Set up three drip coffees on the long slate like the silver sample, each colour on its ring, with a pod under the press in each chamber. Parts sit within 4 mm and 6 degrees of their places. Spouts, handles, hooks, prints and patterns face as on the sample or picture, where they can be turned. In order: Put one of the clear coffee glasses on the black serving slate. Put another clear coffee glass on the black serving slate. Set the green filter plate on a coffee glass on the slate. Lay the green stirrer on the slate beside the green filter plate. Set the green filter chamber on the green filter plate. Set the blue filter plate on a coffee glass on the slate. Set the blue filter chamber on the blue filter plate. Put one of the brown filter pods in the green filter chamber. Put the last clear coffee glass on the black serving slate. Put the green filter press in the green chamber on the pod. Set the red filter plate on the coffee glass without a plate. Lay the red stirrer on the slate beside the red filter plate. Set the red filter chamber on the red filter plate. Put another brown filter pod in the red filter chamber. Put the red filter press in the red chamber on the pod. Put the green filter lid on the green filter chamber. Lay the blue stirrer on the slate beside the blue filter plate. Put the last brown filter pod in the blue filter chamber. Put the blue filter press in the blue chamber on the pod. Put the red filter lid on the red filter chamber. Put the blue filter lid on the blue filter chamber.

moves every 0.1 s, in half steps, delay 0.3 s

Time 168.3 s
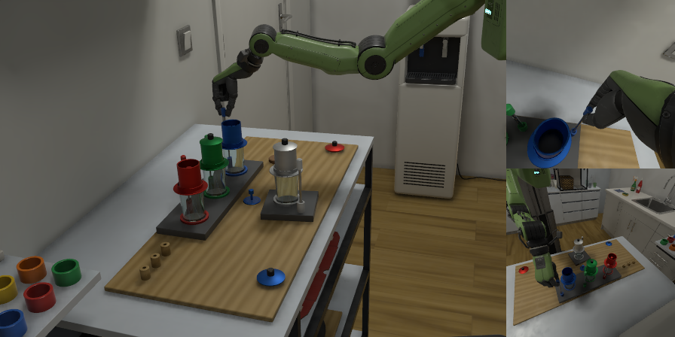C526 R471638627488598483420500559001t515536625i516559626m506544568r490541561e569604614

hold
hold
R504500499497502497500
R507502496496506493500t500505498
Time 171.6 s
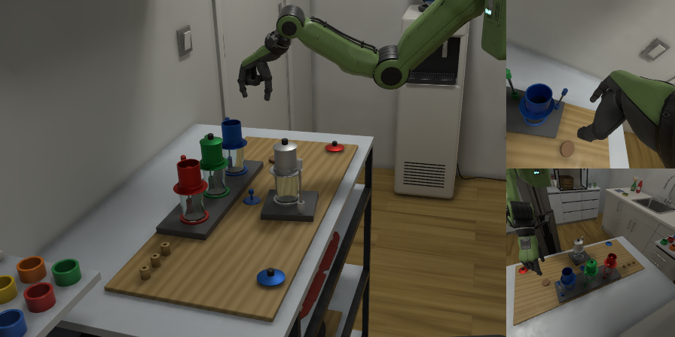C526 R496631631498600496417501556037t515511625i515583625m506543574r490540566e584615621

R516612501501492499500
R516606501501490499500
R516596501503490500500
R511574503
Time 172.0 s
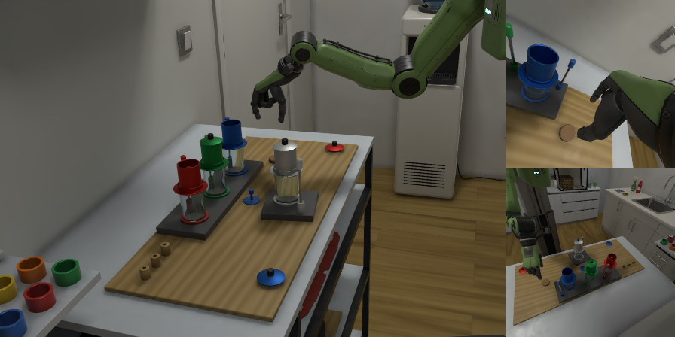C526 R501651632500600499414501551037t515511625i515583625m506543574r490540566e594622620

R509550503501496501500
R504524501
hold
hold
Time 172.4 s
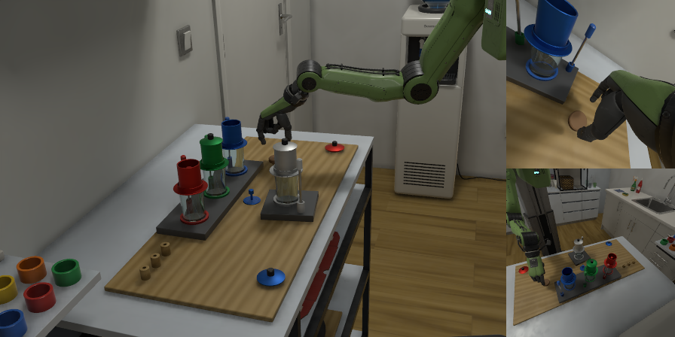C526 R504667633500600500411500546037t515511625i515583625m506543574r490540566e600624619

hold
R499512499500500500500
R497524500500498500500t500503500i500497500
R497532500t500506500i500496500m500500499
R499530499500498500500t500503500i500497500m500501500
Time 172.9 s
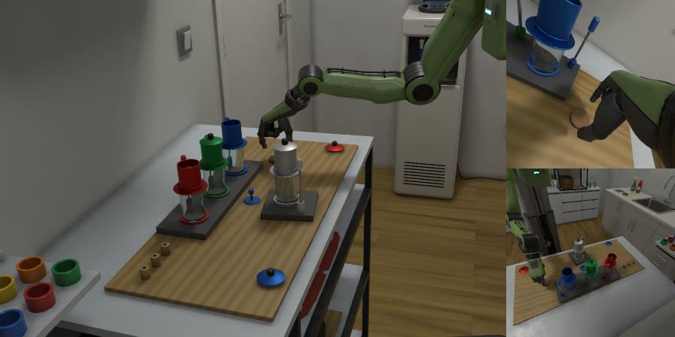C526 R504669633500600500411500546037t515511625i515583625m506543574r490540566e600625619

R501526499500498500500t500504500i500497500
R501520499500498500500t500499500i499500500m500500501
Ri500501500
Ri500501500
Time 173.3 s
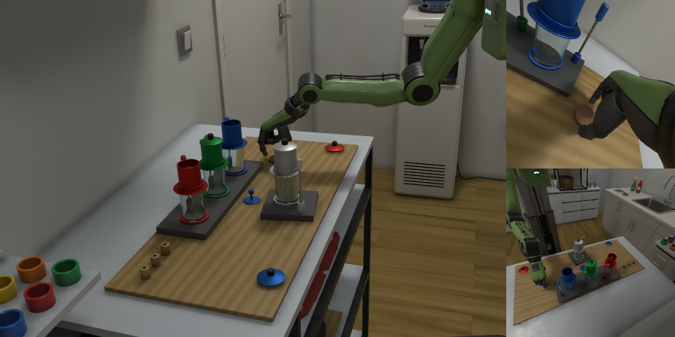C526 R504675633500600500410500544032t515515625i515579625m506544574r490540566e600625618

R499500501
Rt500505500i500495500
hold
Rt500505500i500495500
Rt500505500i500495500
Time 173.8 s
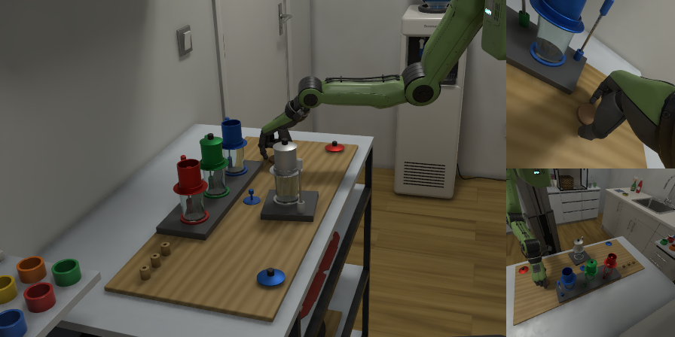C526 R504676633500600500410500544033t515514625i515580625m506543575r490540566e600625618

Ri500495500
Rt500502500i500498500
Rt500505499i501494499m500500497r500500498
Rr500500497
R501492499t500507499i500492499m500500497
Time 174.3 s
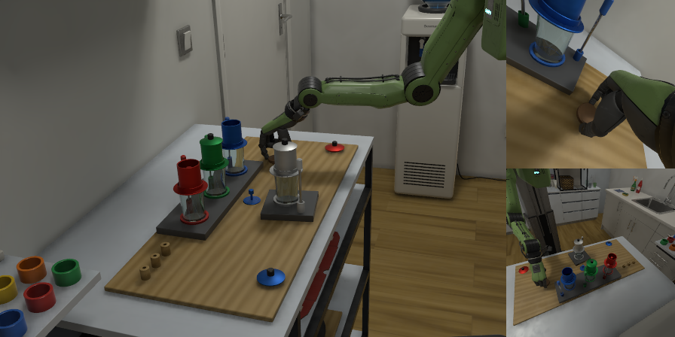C526 R504676633500600500410500544025t515519625i515575626m506543574r490540566e600625618

R499476499i500493499m500500497r500500497
R493450496500502500500m500500497r500500497
R487422490m500500497
R481402485500502500500
R480390483m500500498r500501499
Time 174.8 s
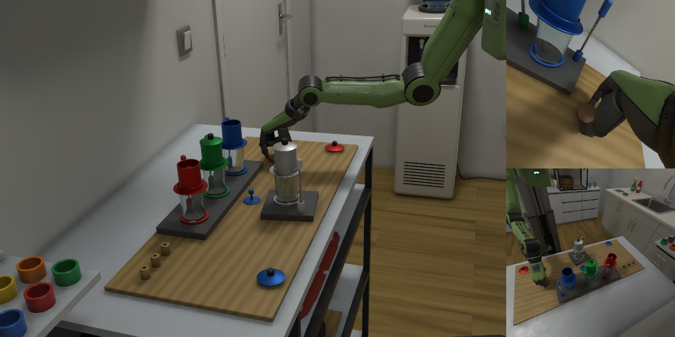C526 R504673633500600500410500544024t515519625i515574625m506544570r490540562e599624618

R478384482
R478384482
R473394479500498500500
R466412475500492500500
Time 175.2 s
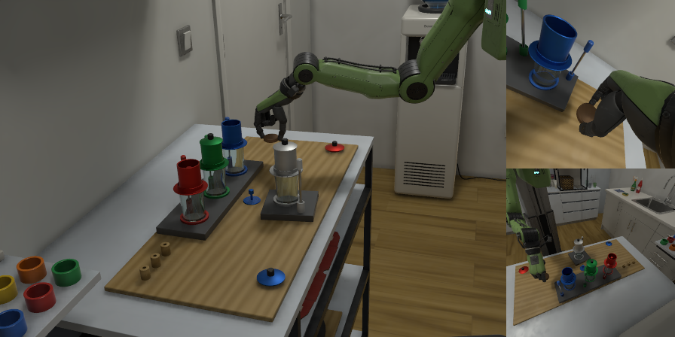C526 R500653630500600500411500545024t515519625i515574625m506544568r490541560e593621619

R451438461500484500500
R431464447499476499500
R421488438499472499500
R424508440500474500500
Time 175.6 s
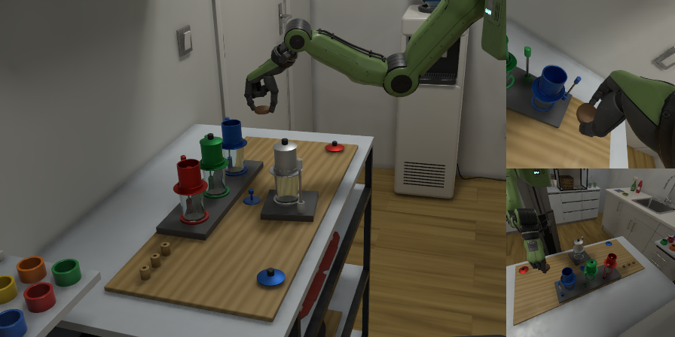C526 R494633626500600500409500542024t515519625i515574625m506544567r490541560e582615616

R443520453501480501500
R461522468500486503500
R478518482
R491510494500498500500
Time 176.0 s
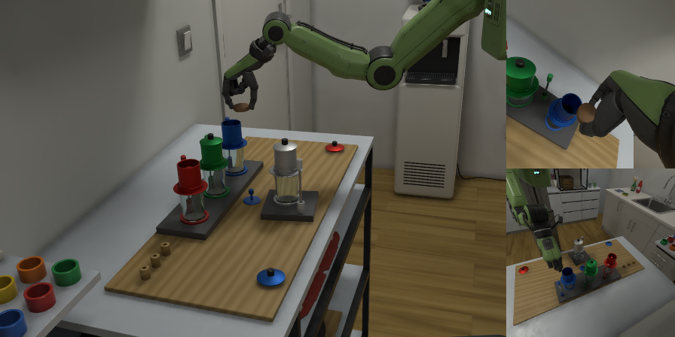C526 R479631614501600500403501525024t515520625i515574625m506544567r490541560e571608607

R499504499
hold
hold
hold
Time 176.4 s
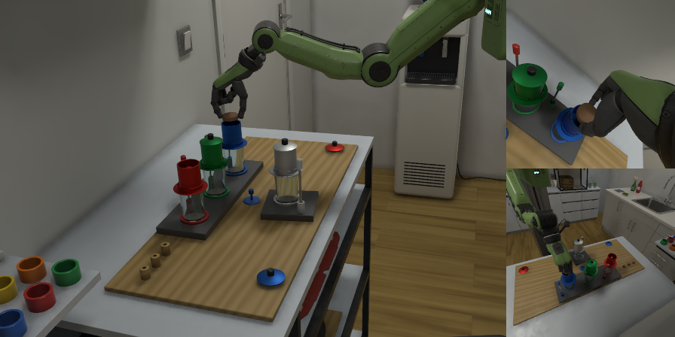C526 R475634611500600500402500520024t515519625i515574625m506544567r490541560e569606605

R499504499
R499508499
R500510497
R501510499
R500510500
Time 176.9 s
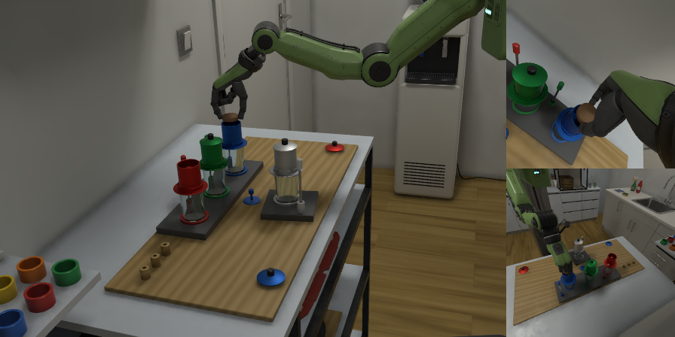C526 R475635611500600500402500520024t515519625i515574625m506544567r490541560e569607605

R500508500t500505499i501495499r500501499
Rt500502500i500498500r500500499
Rt500499500i500501500r500499500
Rt500498500i500502500r500499501
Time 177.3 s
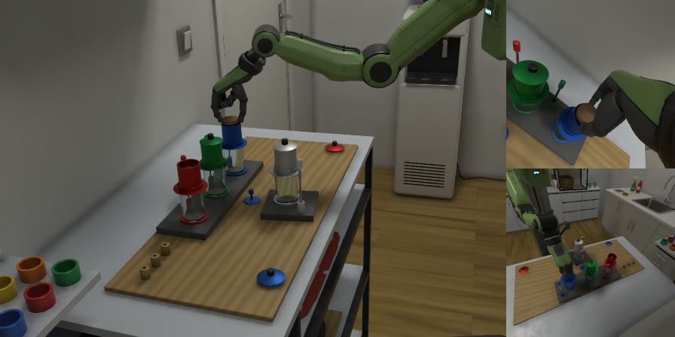C526 R475637611500600500402500520024t515519625i515574625m506544567r490541559e570607605

Rt500497500i500503500
Rt500496500i500504500
Rt500494500i500506500m500500503r500500503
Rt500496500i500504500m500500505r500500504
Rm500500506r500500505
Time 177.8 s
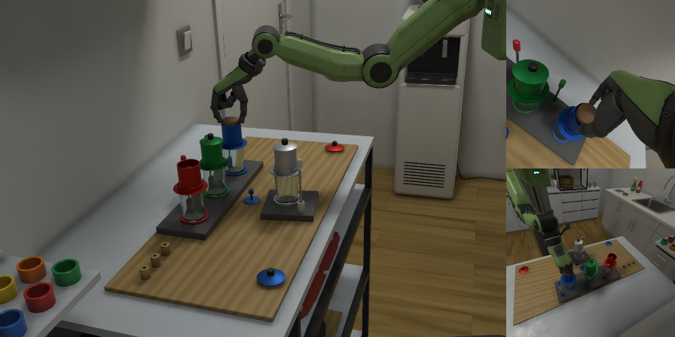C526 R475637611500600500402500520028t515517625i515576626m506544567r490541560e570607605

hold
R500498500
R500486500m500500501
R501470496500500500500t500505500i500496500m500500501r500499501
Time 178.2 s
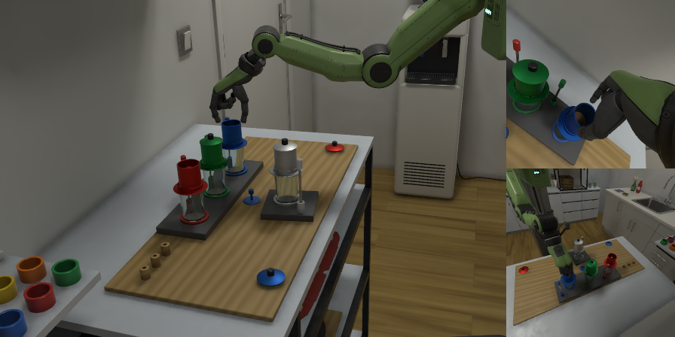C526 R475637611500600500402500520035t515512625i515581626m506543572r490541564e570607605

R507458479496500501500t500512500i500488500
R513456457492500503500i500488500r500500501
R523466433485504504500t500503499i500497499
R530482415476510505500t501506499i501494499m500500498r500501498
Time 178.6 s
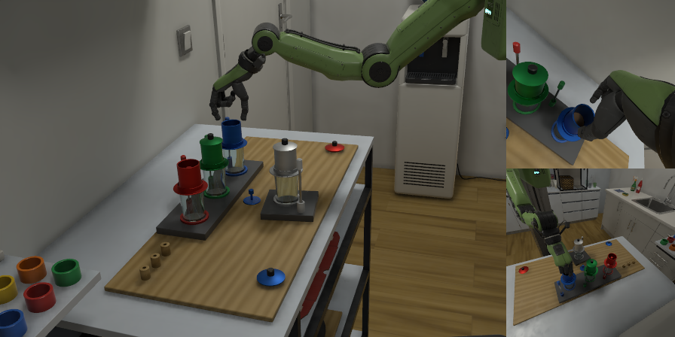C526 R475633610500600499402500520032t515514625i515579626m506543574r490540566e569607605

R532508406472512506500t500500499i500498500m499500500r500500499
R530528412472510506500t501505499i501493499m500500499r500500499
R526558425477506506500m500500497r500500497
R520578439482504505500t500499500i500499500m500500501r500500501
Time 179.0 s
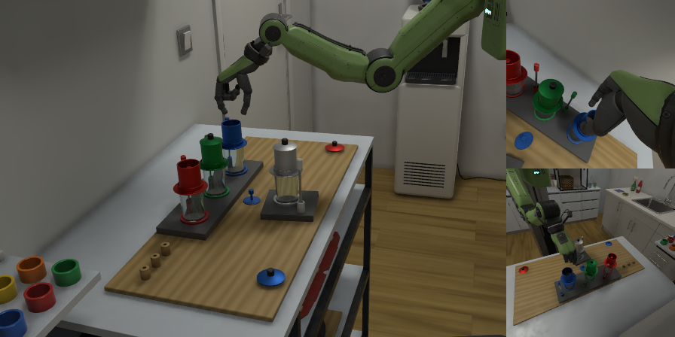C526 R480628595496599487403500525018t515523624i515570625m506543573r490541565e574612597

R519594446486502503500t500502500i500498500m500501500r500500499
R516596452489500503500t499499501i499503501m500500503r500500503
R511598469t500502500i500499500m500500501r500500501
R504590487t499499501i499503501
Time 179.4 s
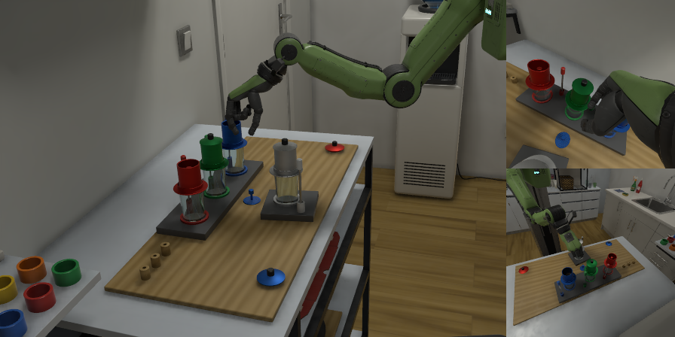C526 R485640581492596472404500529014t516526623i516566625m506543572r490541564e583619590

R500570500m500500501
R500548503
R500524503
hold
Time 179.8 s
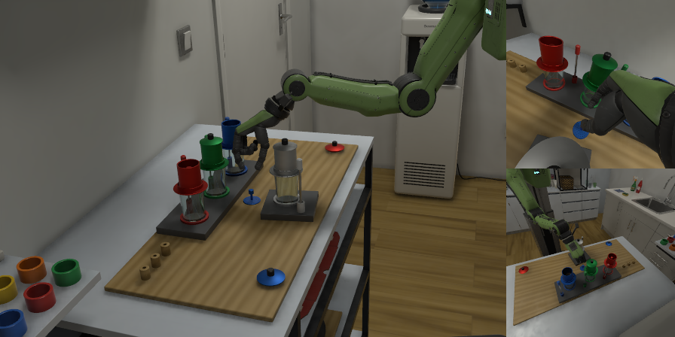C526 R486660575491595469404501529015t515526624i515568626m506543574r490541566e588622588

R500500500
hold
R500502500
R499512501
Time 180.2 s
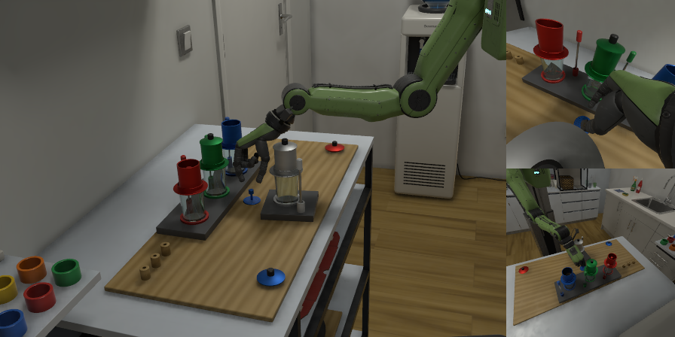C526 R486664575491595469404500529016t515525625i515569626m506543574r490541566e588622588

R499524501500500500500t500502500i500498500
R500530503t501506499i501494499m500500499r500500499
R501532501500502500500t500503500i500496500m500501500r500500501
R501528501t500505499i500495499m500500499r500500499
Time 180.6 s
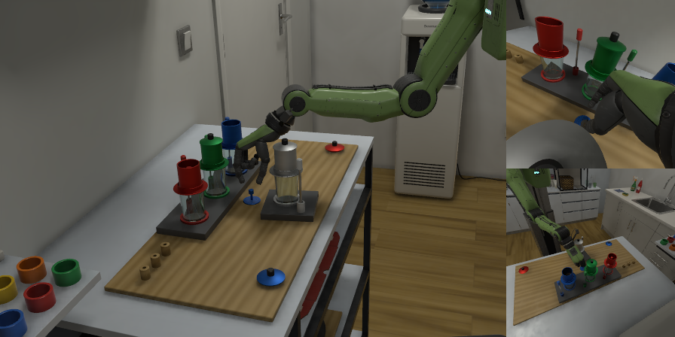C526 R486666575491595469404500529015t515525625i515569626m506543574r490541566e588622588

R500520500t500499500i499500500m500500501r500500501
Rt500499500
hold
R500500500i500501500
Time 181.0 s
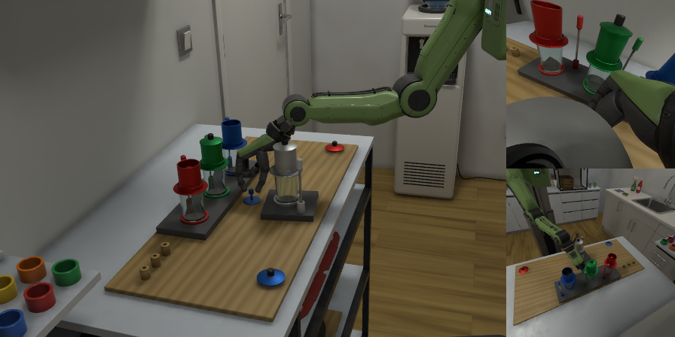C526 R486672575491595469404500530009t515530624i515564625m506543574r490540566e588622589

Rt500504500i501495500
hold
Rt500504500
Rt500504500i500495500
Rt500504500i500495500
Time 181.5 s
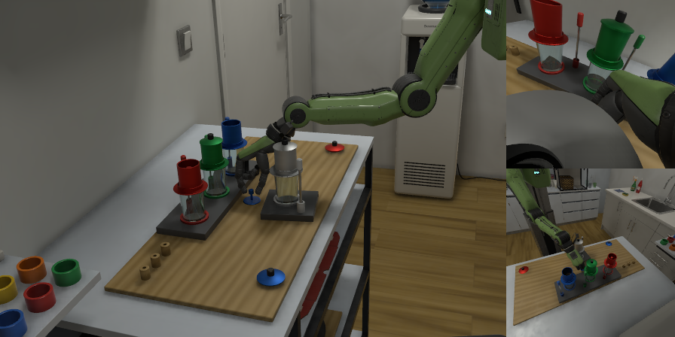C526 R486672575491595469405500530006t515531624i516561625m506543575r490541566e588622589

Rt500504500i500495500
Rt500502499i500497499m500500499r500500499
Rt501505498i501494497m500500497r500500497
R501492499
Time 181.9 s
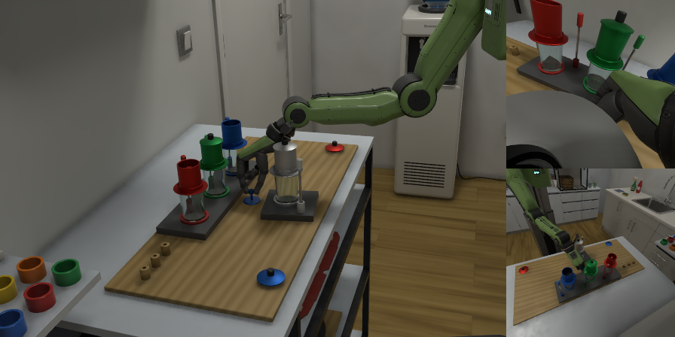C526 R486672576491595469405500530002t515534625i516558626m506543575r490541566e588622589

R501476499t500508498i501493498m500500497r500500497
R499450499m500500497r500500497
R499424499500498500500m500500497
R497400503t501507499m500500497r500500497
R497388509500500500500
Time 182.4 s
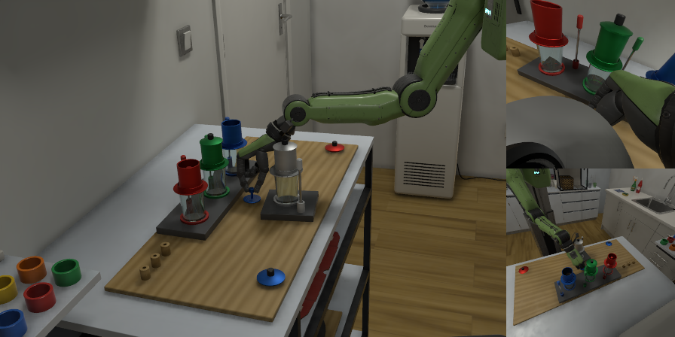C526 R486669575491595469404500530002t515534624i516557625m507543571r490541563e588622589

R492386523500506500500m500500497r500501498
R488390538500510500500
R485400553500514500500
R483410561500518500500
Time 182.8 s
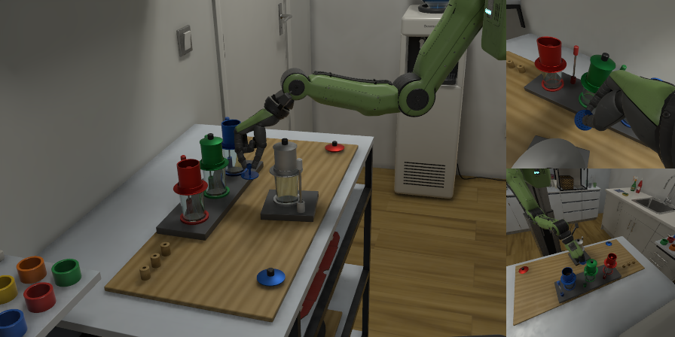C526 R486648577490595469404500530001t515534625i516557626m507544568r490541560e585620589

R477432572500522500500
R472458590500528500500
R472488595500528500500
R476508591500526500500
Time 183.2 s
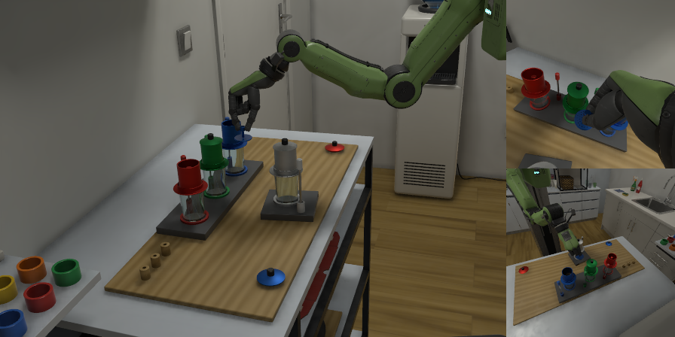C526 R482627590486595470409500542001t515534625i516558626m507544566r490542559e577615596

R480520572500520500500
R487522551500514500500
R492518528
hold
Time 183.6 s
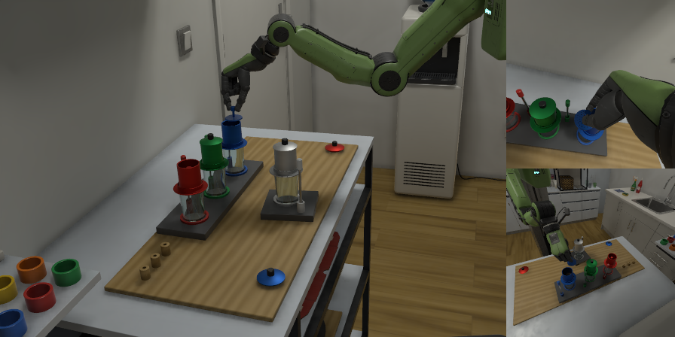C526 R477627606482594473417500556001t515534625i516558626m507544566r490542559e574611606

hold
R501498501500500500500
hold
R501502501
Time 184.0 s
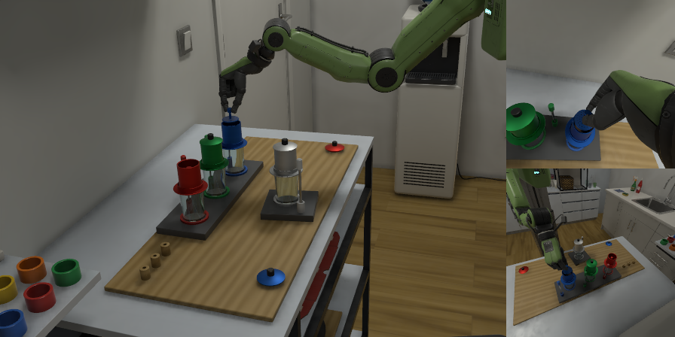C526 R475630611481595474420500560001t515534625i516558626m507544566r490542559e574611608

R501508501
R501512501
R500516500
R500518500
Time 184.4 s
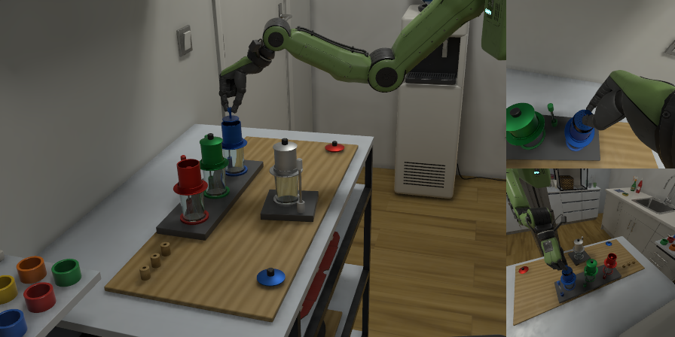C526 R476630611481595474420500560001t515534625i516558626m507544566r490542559e575611608

R501524499
R501524499
R501524499
R500520500
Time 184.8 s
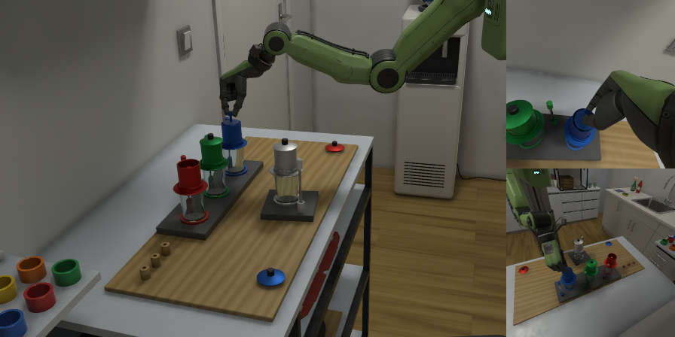C526 R476633612481595474420500560001t515534625i516558626m507544566r490542559e576612608

R500516500
Rt501504499i501496499
R500502500t501500500i500499500
Rt500498500i500501500
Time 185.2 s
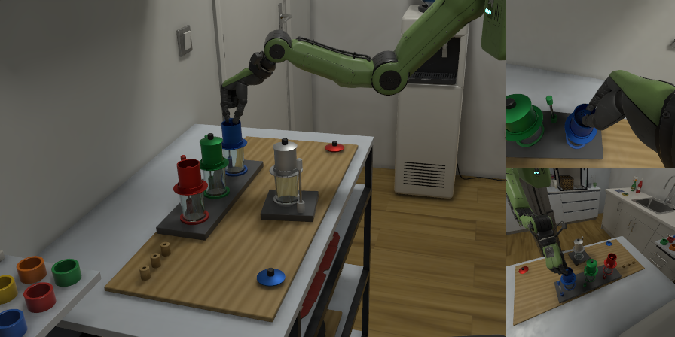C526 R476638612481595474420500560001t515534625i516558626m507544566r490542559e577613608

Rt500497500i500503500
Rt499496500i499504500
Ri499505500m500500502r500499502
Rt500498500m500500505r500499504
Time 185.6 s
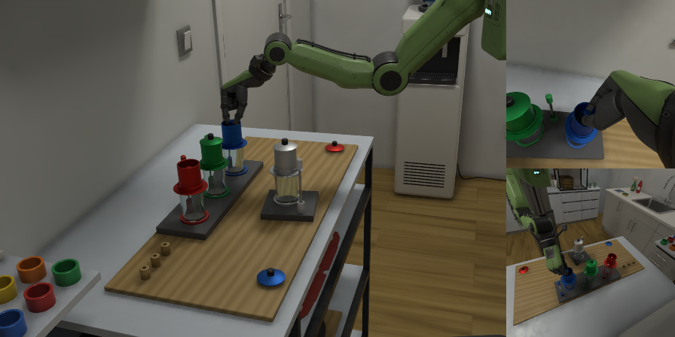C526 R476639612481595474420500560004t515532625i516559626m507544566r490542559e577613608

Rr500499505
Ri500502500m500500505r500500505
Rt500498500i500502500m500500502r500500503
R500492500m499500502r500500502
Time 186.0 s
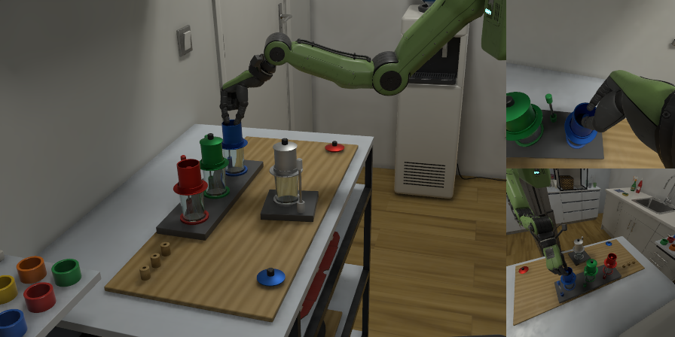C526 R476639612481595474420500560007t515531625i515562626m507543569r490541562e577613608

R500478500i499503500m499500502
R510462504t500492500i499509500
R531454514501504499500t500494500i499506500m500500501
R557460527504508496500t500496500i500504500
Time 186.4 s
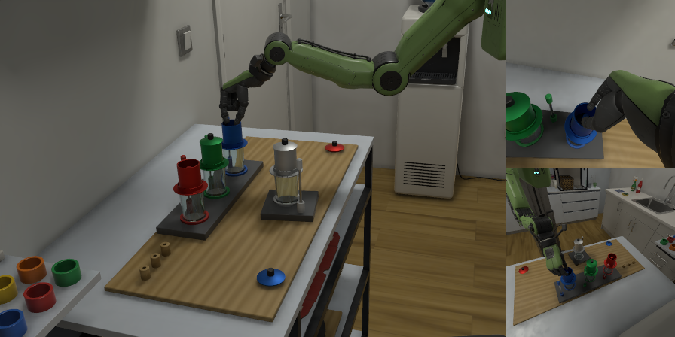C526 R476638612481595474420500560008t515530625i515563625m506543573r490540565e576613608

R581474540506510494500
R593500545508510491500
R597524547510510490500
R594542544510508490500
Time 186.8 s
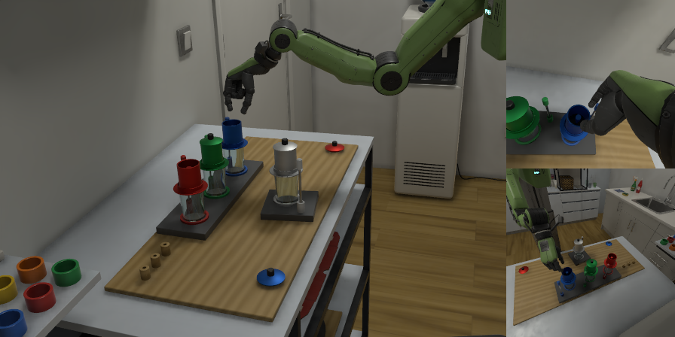C526 R486629617481596477423500564017t515524625i515569625m506543574r490540566e581616612

R590554542510508490500
R587558542510506490500
R587560542511506489500
R587558542511506489500
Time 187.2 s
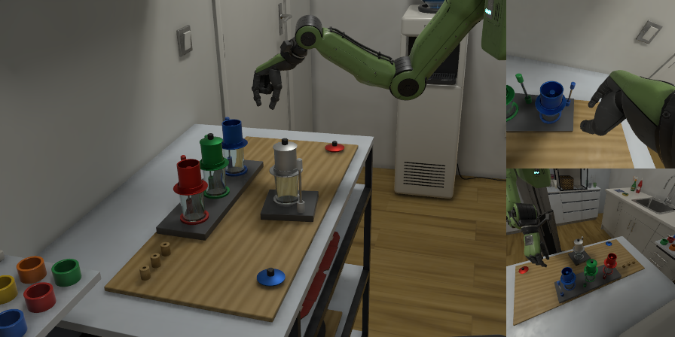C526 R505636626486598485427500569017t515524625i515569625m506543574r490540566e597623621

R587558542510506490500
R587560542510506490500
R587560542510506490500
R584558543507508490500
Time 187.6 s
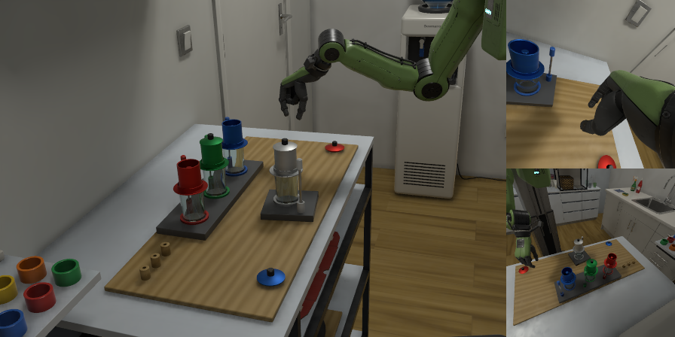C526 R523649635492599493431500572017t515524625i515569625m506543574r490540566e615625630

R580554538507508493500
R567544531504506496500
R547532523503504497500
R526518514
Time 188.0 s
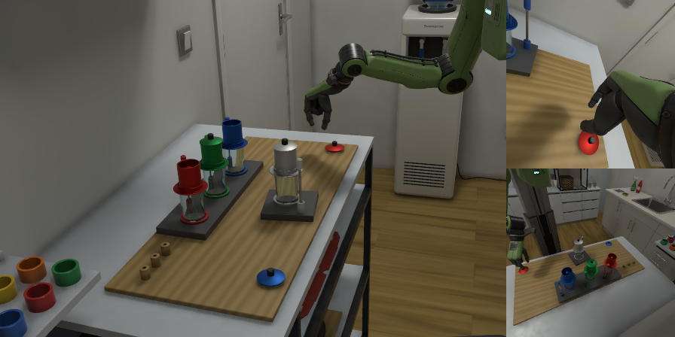C526 R541661644498600499434500575017t515524625i515569625m506543574r490540566e631623638

R510508504
R503502500
hold
hold
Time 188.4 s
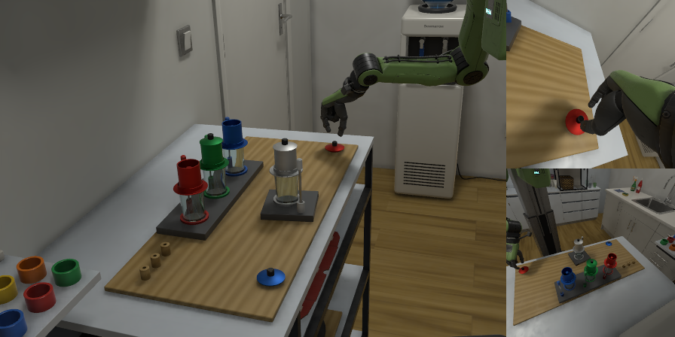C526 R548665647499600500436500576017t515524625i515569625m506543574r490540566e638620641

R500512500501496499500
R499524499501490499500t500504500i500497500
R499532499500488500500t500506499i500496499m500500499
R499532499500490500500t500503500i500497500m500501500
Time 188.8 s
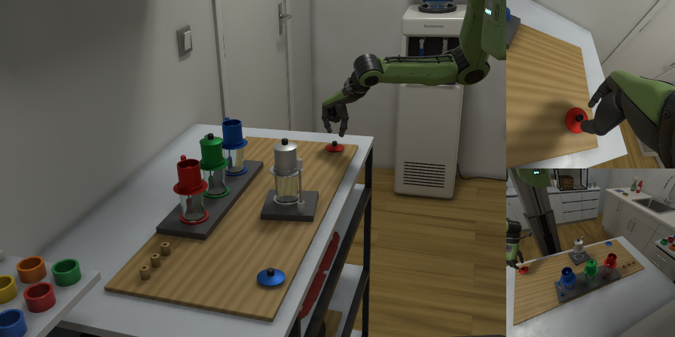C526 R548666647500600500435500576017t515524625i515569625m506543574r490540566e638620641

R500526500500492500500t500504499i500497499m500500499
R500520500500494500500t500499500i500500501m500500501
hold
Ri500501500
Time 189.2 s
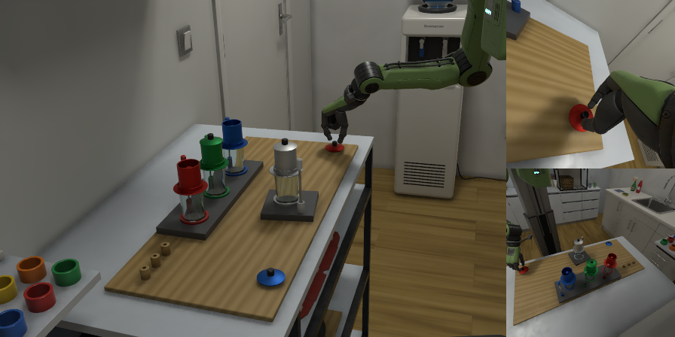C526 R548673647500600500429500570010t515529624i515565625m506544574r490540566e639621639

hold
Rt500504500i500494499
Ri500496500
Rt500504500
Rt500504500i500497500
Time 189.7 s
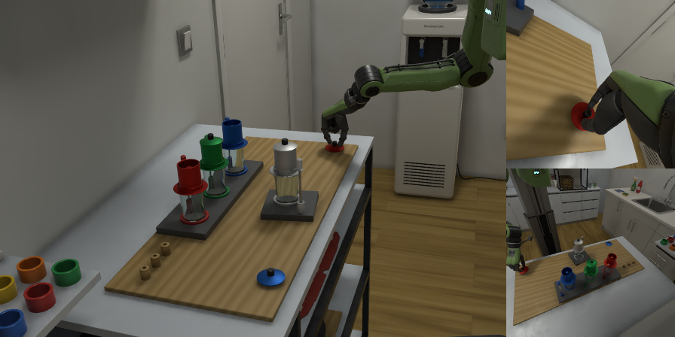C526 R548673647500600500428500570011t515528624i516565625m506544575r490540566e640622639

Ri500496500
Rt500504500
Rt500501500i500499500
Rt501505498i501496498m500500498r500500499
